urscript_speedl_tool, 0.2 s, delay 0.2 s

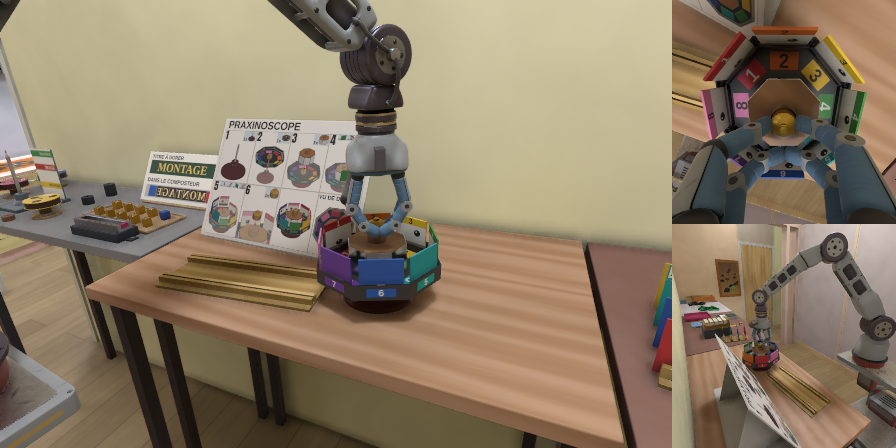R 55 244 591, 1 100 0, 100 -1 1, 22, tips 18 -19 146, 18 19 147, -18 7 142, -18 -5 142. Base. Camera 380, -2 37 93, 100 5 0

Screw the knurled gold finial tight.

speedl(in_tool([0.008, -0.033, 0.001, 0.03, 0.00, 1.97]), a=5)
rq_move(242)
set_thumb([0.000, 0.000, 0.000])
set_index([0.000, 0.000, 0.000])
set_middle([0.000, 0.000, 0.000])
set_ring([0.000, 0.000, 0.000])
set_base([0.000, 0.000, 0.00])
